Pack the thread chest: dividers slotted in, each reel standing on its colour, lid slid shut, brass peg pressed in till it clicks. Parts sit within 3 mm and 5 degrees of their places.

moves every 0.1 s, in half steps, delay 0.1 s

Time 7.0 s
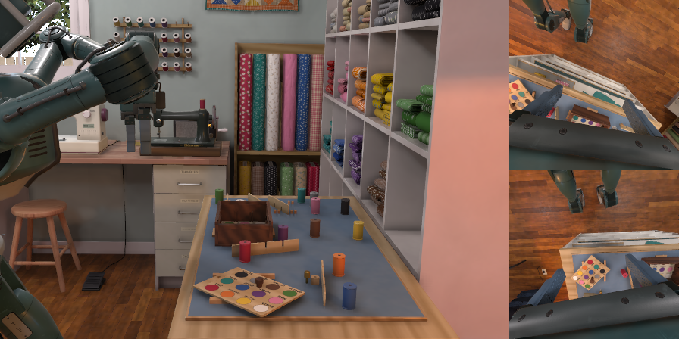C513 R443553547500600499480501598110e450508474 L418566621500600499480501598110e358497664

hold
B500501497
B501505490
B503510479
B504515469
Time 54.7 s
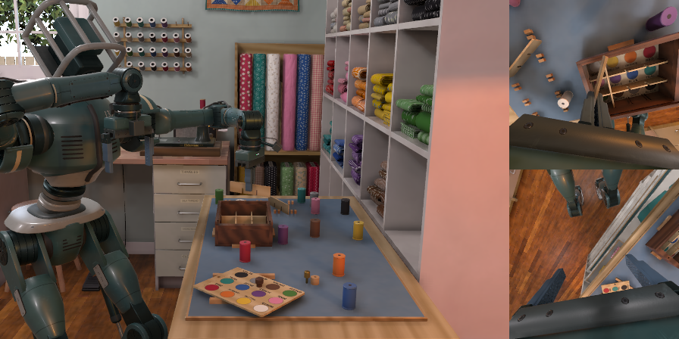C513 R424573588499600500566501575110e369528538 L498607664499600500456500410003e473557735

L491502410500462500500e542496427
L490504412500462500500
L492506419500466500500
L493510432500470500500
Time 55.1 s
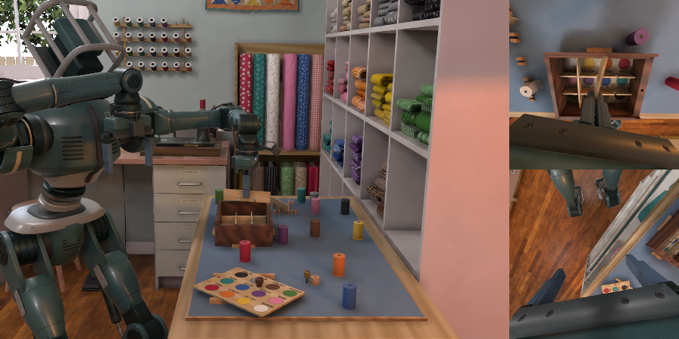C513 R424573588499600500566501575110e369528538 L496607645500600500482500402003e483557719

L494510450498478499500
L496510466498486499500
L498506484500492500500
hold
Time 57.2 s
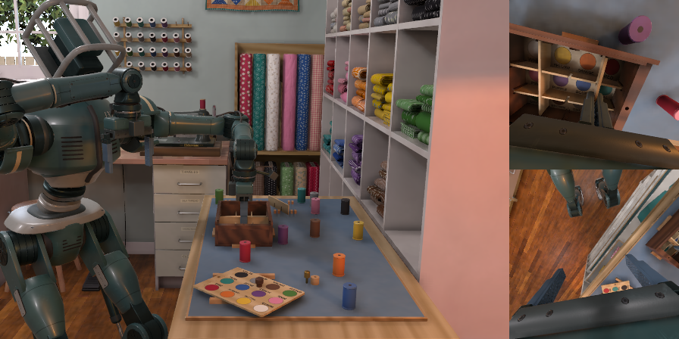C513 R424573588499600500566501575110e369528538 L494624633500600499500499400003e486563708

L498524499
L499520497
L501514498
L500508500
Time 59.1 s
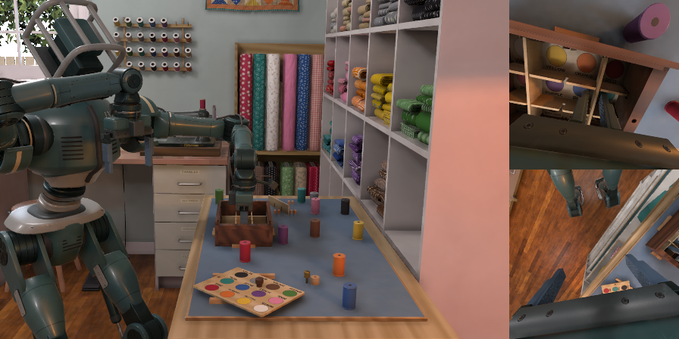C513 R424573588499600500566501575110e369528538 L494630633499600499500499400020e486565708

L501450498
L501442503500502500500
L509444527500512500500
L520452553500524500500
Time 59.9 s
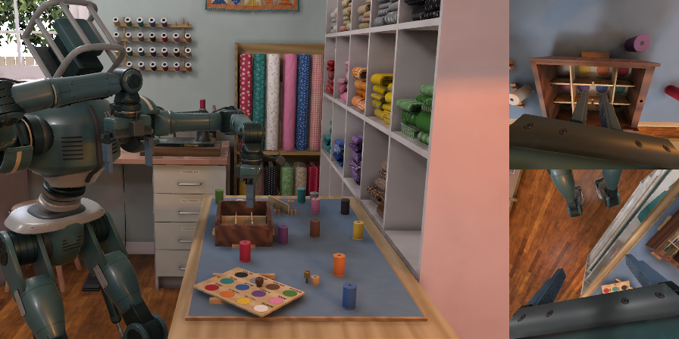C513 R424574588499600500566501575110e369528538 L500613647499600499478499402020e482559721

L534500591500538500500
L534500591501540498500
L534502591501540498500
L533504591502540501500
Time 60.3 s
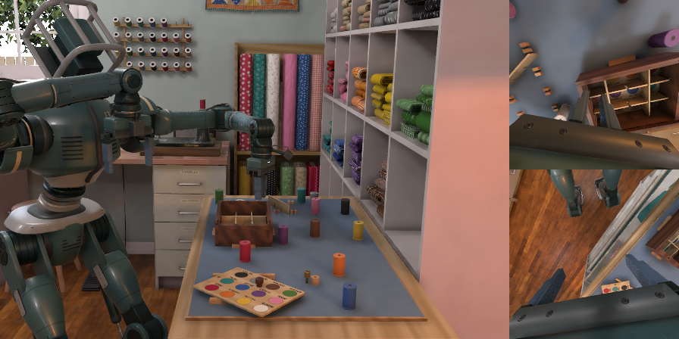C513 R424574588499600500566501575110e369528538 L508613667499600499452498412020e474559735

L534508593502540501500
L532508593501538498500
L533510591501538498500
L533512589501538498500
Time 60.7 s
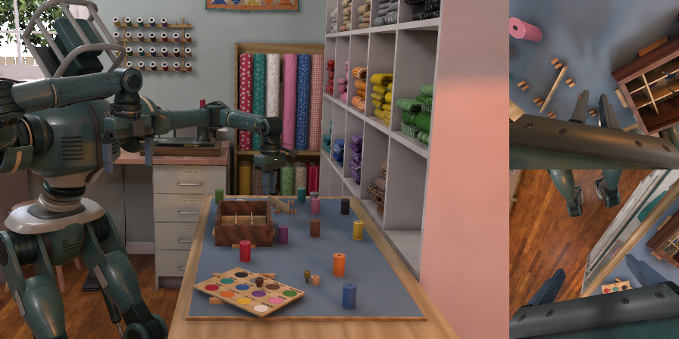C513 R424574588499600500566501575110e369528538 L515614686499600499429499430020e466558744

L532512582500536500500
L526512571500530500500
L518514552501524498500
L512512535501516498500
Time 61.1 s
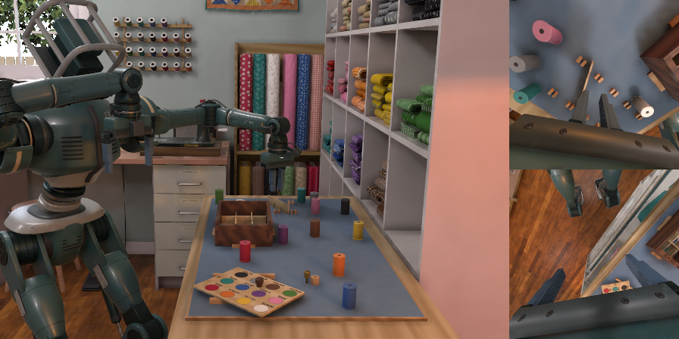C513 R424573588499600500566501575110e369528538 L522617703499600499413499450020e461557748

L509508516
hold
hold
hold
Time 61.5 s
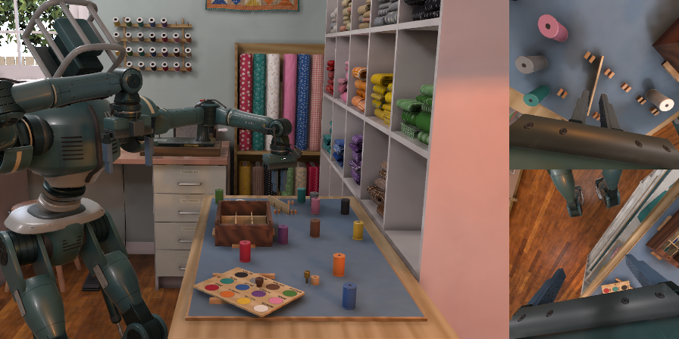C513 R424573588499600500566501575110e369528538 L524619708500600499410499456020e460557749

L497512501502500501500
L497526501
L497536501
L500540500
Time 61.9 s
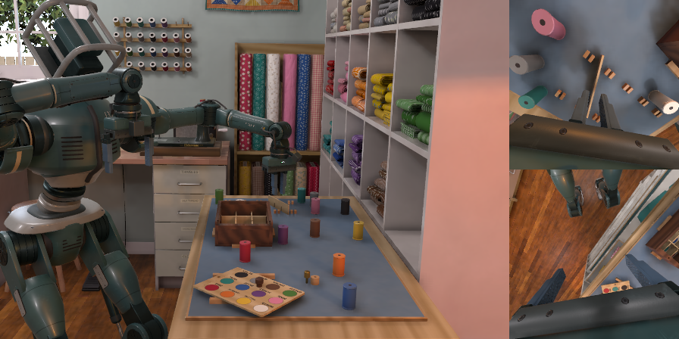C513 R424573588499600500566501575110e369528538 L524622708499600500410499456020e460557748

L501538498
L501534498
L500528500
L499520502
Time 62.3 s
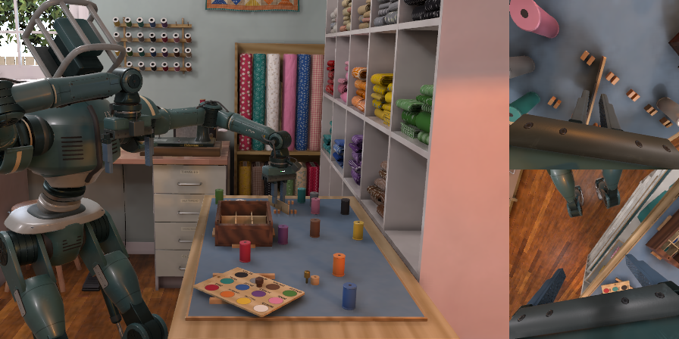C513 R424573588499600500566501575110e369528538 L524630707499600500410499456020e462558747

L500510500
hold
hold
hold
L500500500500500500480
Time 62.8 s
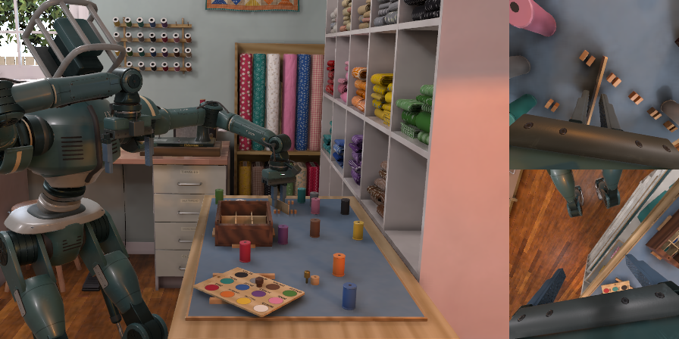C513 R424573588499600500566501575110e369528538 L524632708499600500410499456020e462558747

hold
hold
hold
hold
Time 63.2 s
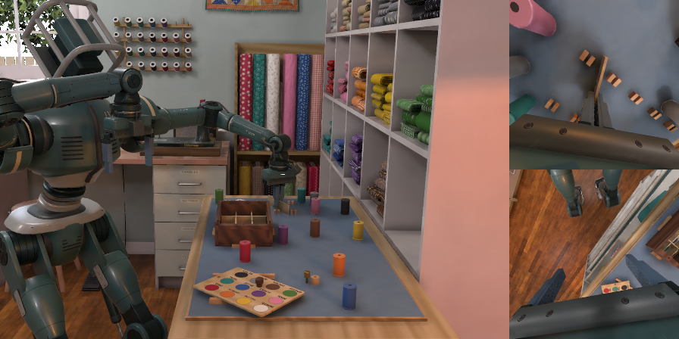C513 R424573588499600500566501575110e369528538 L524632708499600500410499456003e462558747

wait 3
L500478500
L499456497
L490440481500490500500
L481434460500480500500
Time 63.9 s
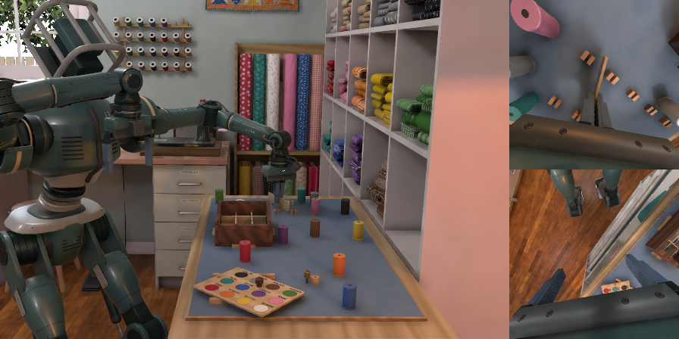C513 R424573588499600500566501575110e369528538 L523628707499600500410499456003e461557748

L474442440500470500500
L469454427499464502500
L467468422499462502500
L467476422500460500500
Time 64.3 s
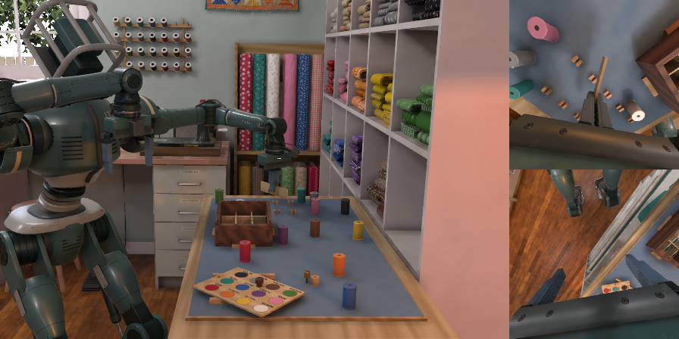C513 R424573588499600500566501575110e369528538 L518615696500600500421500439003e462557747

L467480422500460500500
L465484421499460502500
L465488421499460502500
L467490422500460500500
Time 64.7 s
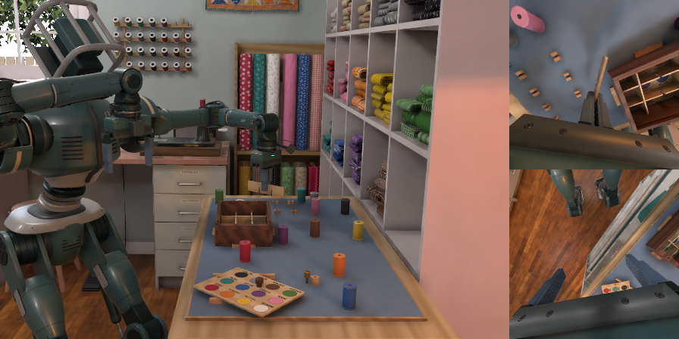C513 R424573588499600500566501575110e369528538 L510611680499600500442500419003e467558742

L467490422500460500500
L466494424500460500500e534502458
L467496422500460500500e536500454
L466498424500462500500e535498451
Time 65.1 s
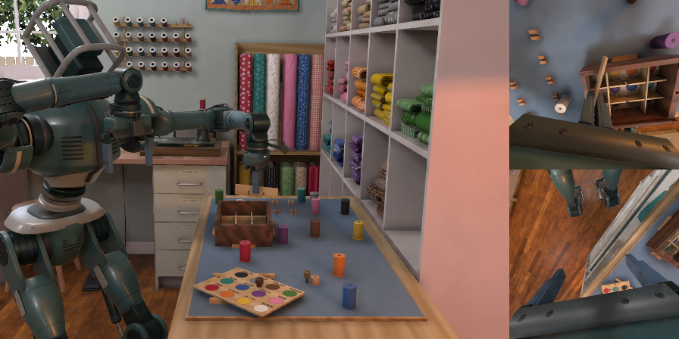C513 R424573588499600500566501575110e369528538 L503609664500600500468500405003e475560734

L469500432499464502500e528506451
L474502440497468501500e524506456
L479508455500476500500
L486510471500486500500
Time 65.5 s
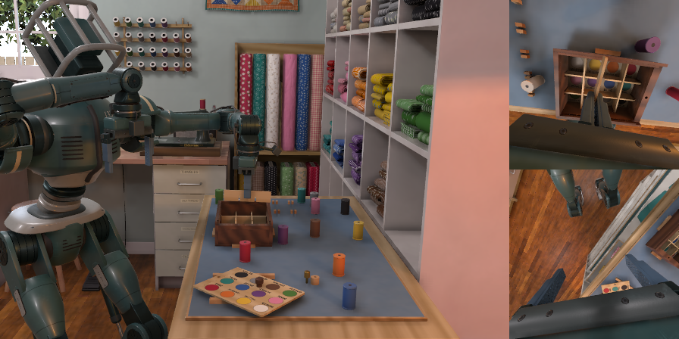C513 R424573588499600500566501575110e369528538 L496609649499600500493500400003e481560723

L493506486500494500500
hold
hold
L500500500
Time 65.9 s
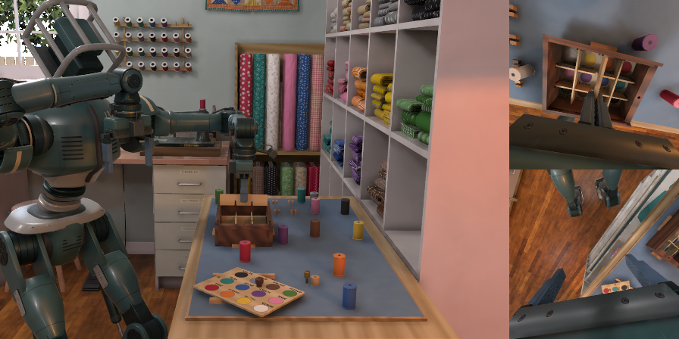C513 R424573588499600500566501575110e369528538 L494610645499600500500500400003e482561720

L500502500
L501510498500498500500
L503518499
L502520501
L499520502
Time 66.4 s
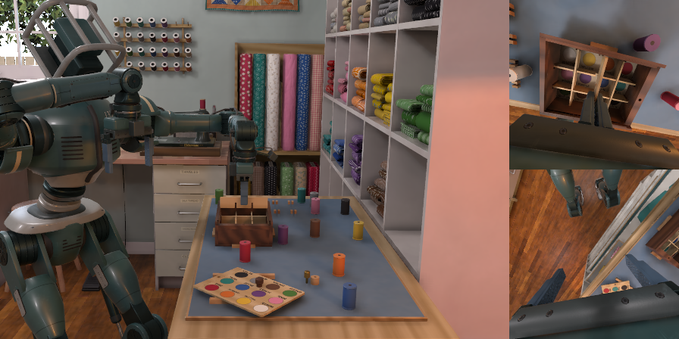C513 R424574588499600500566501575110e369528538 L494612645499600500501500400003e482561720

L500520500
L500524500
L500528500
L500530500
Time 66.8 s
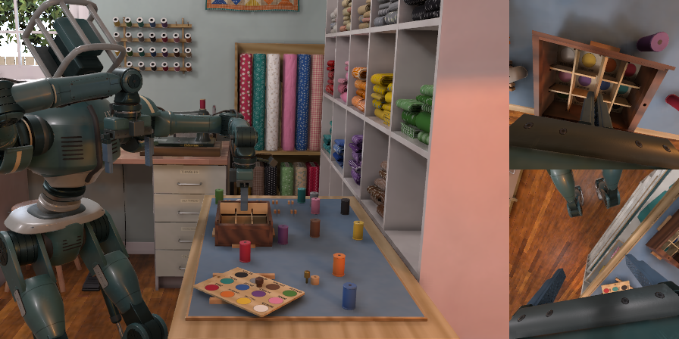C513 R424573588499600500566501575110e369528538 L494617645499600500500500400003e482563720

L500526500
L500520500
L500520500
L500522500
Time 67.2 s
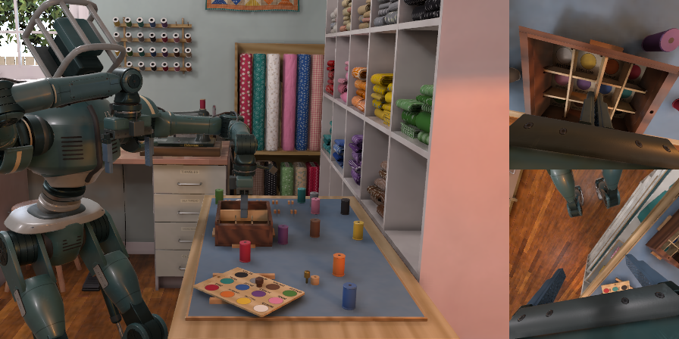C513 R424573588499600500566501575110e369528538 L494622645499600500500500400003e482564720

L500526500
L500526500
L500524500
L500520500
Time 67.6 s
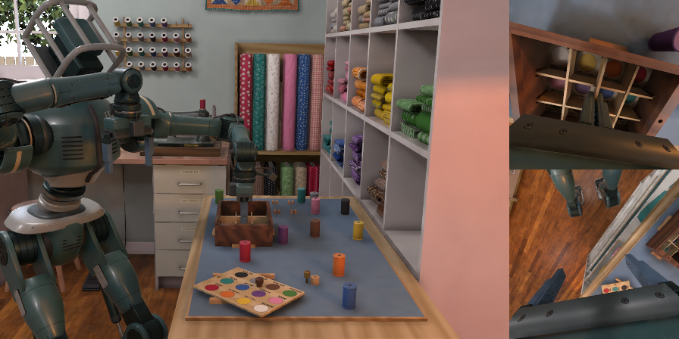C513 R424573588499600500566501575110e369528538 L494628645499600500501500400003e482566720

L500514500
L500508500
hold
L500502500499500502500
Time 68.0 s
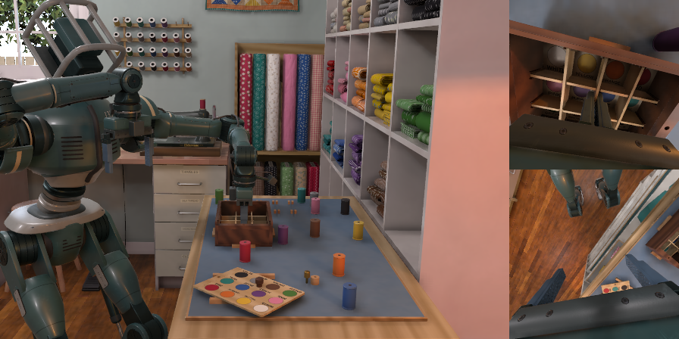C513 R424573588499600500566501575110e369528538 L494630645499600500501500400003e482567719

hold
hold
L500502500500500500517
hold
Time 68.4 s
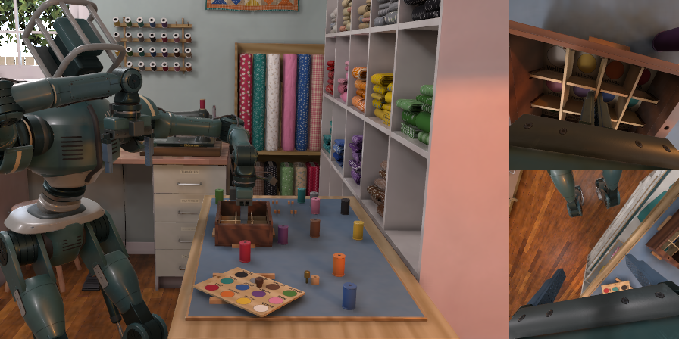C513 R424573588499600500566501575110e369528538 L494630645499600499501499400003e482567720

hold
hold
hold
hold
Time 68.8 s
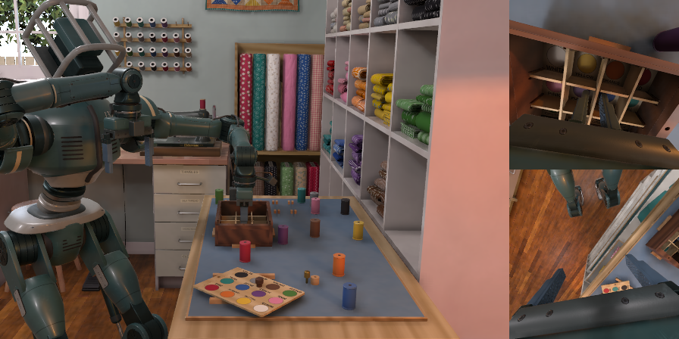C513 R424573588499600500566501575110e369528538 L494631645499600499501499400020e482567720

hold
hold
hold
L500484500500500500524
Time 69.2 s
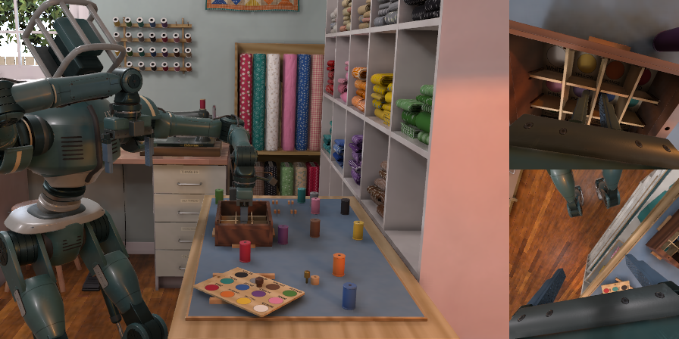C513 R424573588499600500566501575110e369528538 L494630645499600499501499400020e482567720

L500464500
L500448500
L499440504
L494442530500492500500
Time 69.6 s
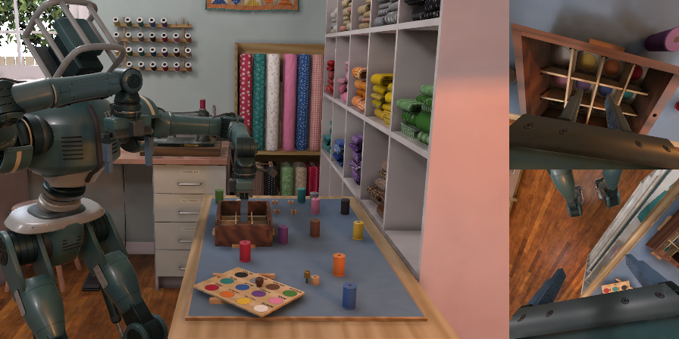C513 R424573588499600500566501575110e369528538 L494622645499600499501499400044e482565720

L491450561499482502500
L488466588500474500500
L488480605500468500500
L485490613502466501500
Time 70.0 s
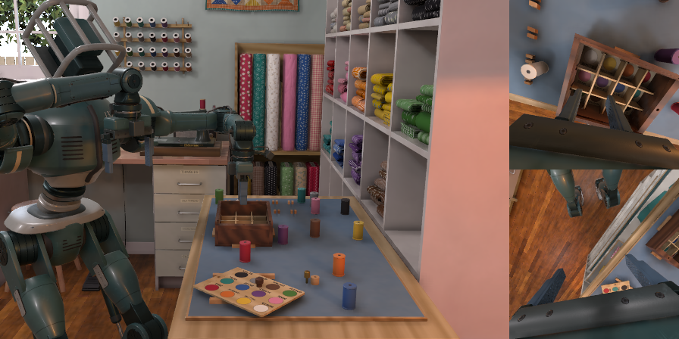C513 R424574588499600500566501575110e369528538 L492613659500600499515499401044e476561731

L486496611502468501500
L486504600500472500500
L487508585500476500500e428486557
L492512563502482501500e449496536
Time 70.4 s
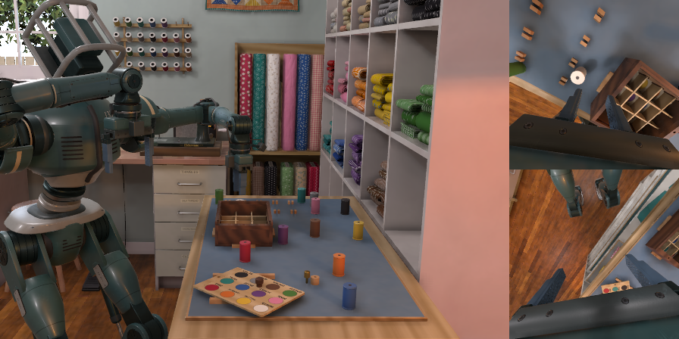C513 R424573588499600500566501575110e369528538 L490613682500600499537499407044e460556749

L497512540502488501500
L499508519
hold
hold
